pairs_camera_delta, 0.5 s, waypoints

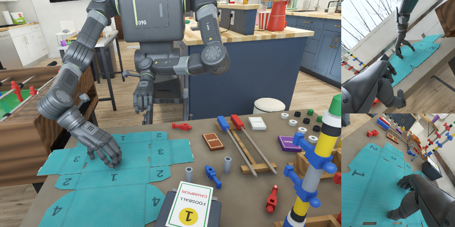R -212 143 661, 5 88 48, 97 7 -24, 79, tips 15 -1 125, 21 94 126, 4 93 124, -12 95 122, -27 93 108. L -124 1 836, 1 99 12, 12 -12 99, 28, tips 16 -17 107, 16 -77 107, 6 -43 74, -10 -40 66, -21 -39 60. Base. Camera 450, -5 -87 -48

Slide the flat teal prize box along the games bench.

R: position x=-4 y=-4 z=+23 rotation rx=+1.0 ry=+1.5 rz=+2.2 grip=+3 thumb thumb_x=+0 thumb_y=+0 thumb_z=+0 index index_x=+0 index_y=+0 index_z=+0 middle middle_x=-1 middle_y=+4 middle_z=+2 ring ring_x=+0 ring_y=+0 ring_z=+0 little little_x=-1 little_y=+3 little_z=-2 | L: position x=+0 y=+2 z=-1 rotation rx=+0.1 ry=+0.0 rz=+0.0 grip=+1 thumb thumb_x=+0 thumb_y=+0 thumb_z=+0 index index_x=+0 index_y=+0 index_z=+0 middle middle_x=+0 middle_y=+0 middle_z=+0 ring ring_x=+0 ring_y=+0 ring_z=+0 little little_x=+0 little_y=+0 little_z=+0 | base forward=+0 left=+0 turn_left=+0.0
